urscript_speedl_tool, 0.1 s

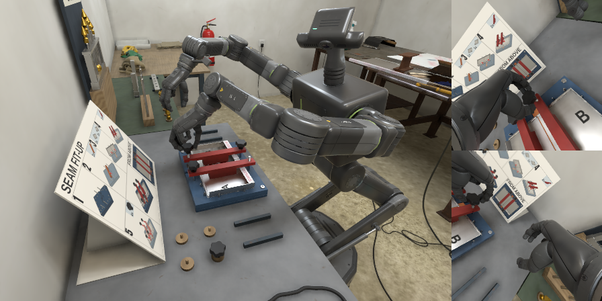R -181 380 891, 0 100 0, -77 0 -64, 47, tips 15 16 124, 24 77 125, 6 77 125, -10 40 66, -22 39 59. L -118 437 698, 1 100 -1, 99 -1 14, 31, tips 15 -24 124, 24 -69 126, 6 -70 125, -10 -43 56, -22 -41 51. Base. Camera 1353, 1 55 84, 100 -2 0

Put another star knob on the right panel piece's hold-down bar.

speedl(in_tool([0.000, 0.000, 0.000, 0.00, 0.00, 0.00]), a=5) # right
rq_move(132) # right
set_thumb([0.000, 0.000, 0.000]) # right
set_index([0.000, 0.000, 0.000]) # right
set_middle([0.000, 0.000, 0.000]) # right
set_ring([0.000, 0.000, 0.000]) # right
set_little([0.000, 0.000, 0.000]) # right
speedl(in_tool([0.004, 0.000, 0.007, 0.05, -0.07, -0.04]), a=5) # left
rq_move(213) # left
set_thumb([0.000, 0.000, 0.000]) # left
set_index([0.000, 0.000, 0.000]) # left
set_middle([0.000, 0.000, 0.000]) # left
set_ring([0.000, 0.000, 0.000]) # left
set_little([0.000, 0.000, 0.000]) # left
set_base([0.000, 0.000, 0.00])
